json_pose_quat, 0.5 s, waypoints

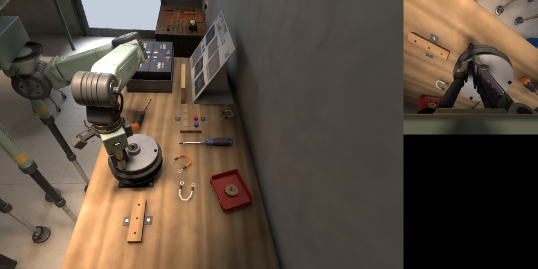R 527 -370 118, 0 0 -100, -37 93 0, 8. Camera 649 -766 636, 18 66 -73, 98 -19 7
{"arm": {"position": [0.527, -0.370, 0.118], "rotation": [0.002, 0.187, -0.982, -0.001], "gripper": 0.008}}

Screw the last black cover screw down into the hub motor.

{"arm": {"position": [0.526, -0.376, 0.118], "rotation": [0.001, -0.406, -0.914, 0.000], "gripper": 0.005}}
